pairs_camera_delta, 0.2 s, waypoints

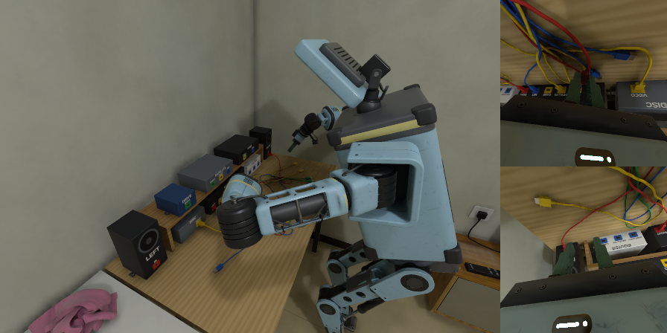R 243 -106 1353, -44 65 62, -46 43 -78, 35. L -71 184 998, -27 57 78, -82 29 -50, 12. Base. Camera 706, -1 -88 -48

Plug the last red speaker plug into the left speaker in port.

R: position x=+0 y=+0 z=+0 rotation rx=+0.0 ry=+0.0 rz=+0.0 | L: position x=-27 y=+24 z=-43 rotation rx=-0.2 ry=-4.4 rz=-2.8 grip=-12 | base forward=+0 left=+0 turn_left=+0.0
